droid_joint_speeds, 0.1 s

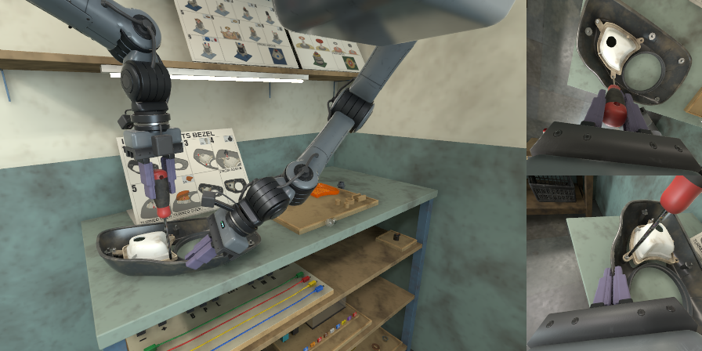R joints 40 5 -119 86 21 -42 -153, 279 196 896, 44 62 -65, 89 -23 39, 6. L joints 91 51 -120 128 -65 -19 -7, 332 234 1048, 3 -1 -100, 17 -99 2, 32. Torso joints 619. Base. Camera -224 364 1217, 79 -55 -26, -58 -82 -2

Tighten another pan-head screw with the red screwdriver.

[0.00, -0.01, 0.00, -0.01, 0.00, 0.00, 0.00, 1.00, 0.02, -0.02, 0.12, 0.05, -0.20, 0.08, 0.99, 1.00, 0.002, 0.000, 0.000, 0.00]
